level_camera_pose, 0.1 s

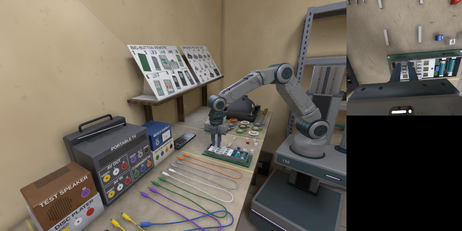R 186 439 731, 0 100 0, 82 0 -58, 19. Base. Camera 479, -3 33 94, 100 9 0
R547610433500600500582500442019 B500500500

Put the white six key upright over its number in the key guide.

R547608433
